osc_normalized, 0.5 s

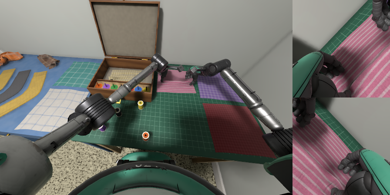R 589 -285 15, 1 3 -100, 99 15 2, 41, tips 15 21 124, 21 77 126, 4 77 125, -13 78 122, -28 80 109. L 614 -114 15, 1 -2 -100, -94 34 -1, 41, tips 15 -21 124, 21 -78 125, 4 -77 125, -12 -78 122, -28 -80 109. Base. Head 0 48. Camera 131 0 483, 57 0 -82, 0 -100 0

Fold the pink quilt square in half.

[0.000, 0.000, 0.000, 0.000, 0.000, 0.000, -0.13, 0.001, -0.029, 0.002, 0.000, 0.000, 0.000, 0.000, 0.000, 0.000, 0.000, 0.000, 0.000, 0.000, 0.000, 0.000, 0.000, 0.000, 0.000, 0.000, 0.000, 0.000, -0.13, 0.000, 0.025, 0.004, 0.000, 0.008, 0.000, 0.000, 0.000, 0.000, 0.000, 0.000, 0.000, 0.000, 0.000, 0.000, 0.000, 0.000, 0.000, 0.000, 0.000]
